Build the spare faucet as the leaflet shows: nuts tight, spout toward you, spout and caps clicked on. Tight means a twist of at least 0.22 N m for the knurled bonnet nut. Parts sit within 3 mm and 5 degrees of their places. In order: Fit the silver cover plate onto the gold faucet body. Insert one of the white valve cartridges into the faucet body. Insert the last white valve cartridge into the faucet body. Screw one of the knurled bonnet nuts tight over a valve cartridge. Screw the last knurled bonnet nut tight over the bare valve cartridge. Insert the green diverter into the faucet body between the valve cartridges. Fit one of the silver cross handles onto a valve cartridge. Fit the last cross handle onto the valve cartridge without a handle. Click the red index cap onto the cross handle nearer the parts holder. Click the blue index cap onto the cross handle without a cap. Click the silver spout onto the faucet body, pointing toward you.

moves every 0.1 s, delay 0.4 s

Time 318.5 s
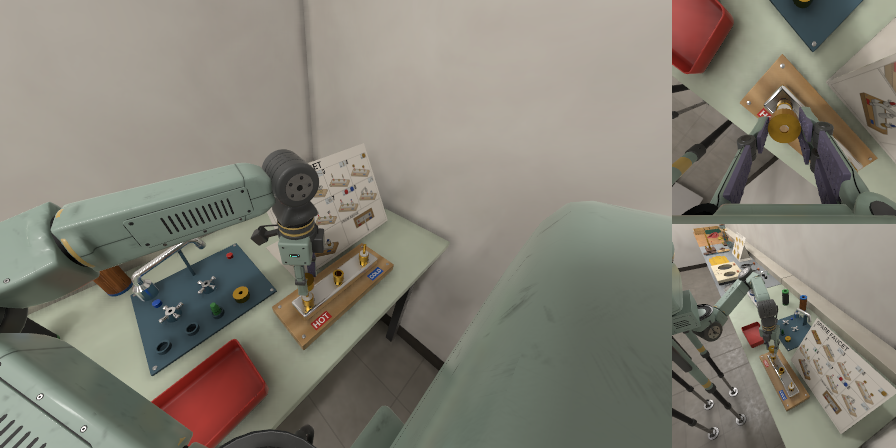C539 R483601326500600500504500600037e411546272

R500516500
R500514500
R500512500500503500500
R500507500500521500500e497515505
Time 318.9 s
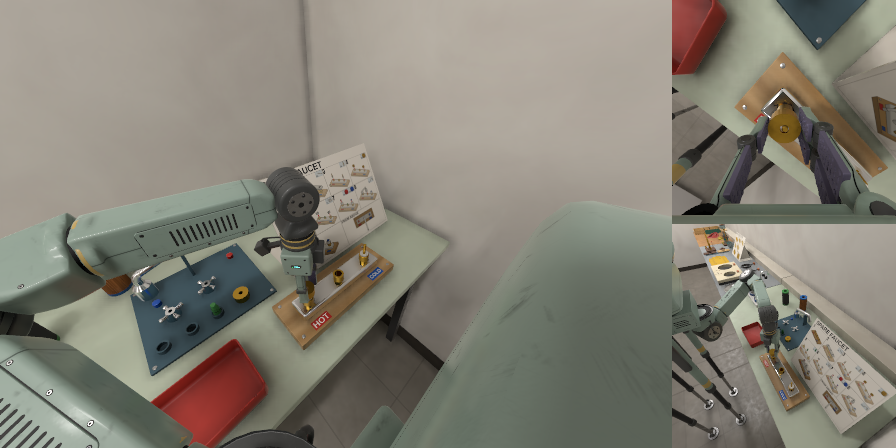C539 R483609326500600500504500600037e411549273

R500503500500542500500e496521507
R499502500500553500500
R499502500500555500500
R499502499500555500500e497523506
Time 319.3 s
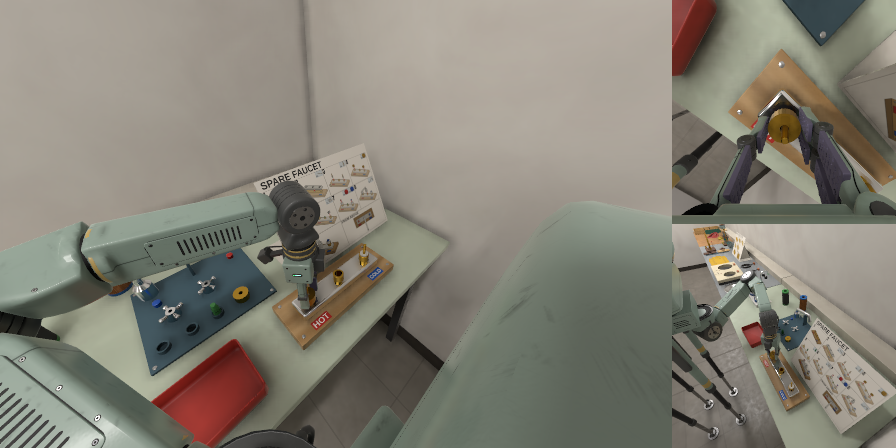C539 R483614326500600500508500600037e410551273

R499502499500555500500
R499502499500556500500
R499502499500555500500
R499502499500555500500e501506502
